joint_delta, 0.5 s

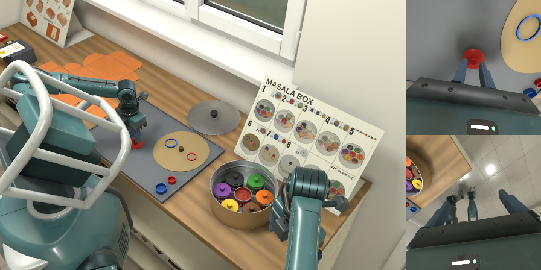R joints 115 49 -92 98 -71 105 -129, 442 -238 289, 0 0 -100, 0 -100 0, 110. L joints 56 100 -73 113 89 -73 36, 309 485 49, 0 -1 -100, 37 -93 1, 28. Torso joints 397. Base. Camera 86 -553 1035, 31 65 -69, 90 -43 0

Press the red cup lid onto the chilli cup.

L484489483491485530504500 B500500500
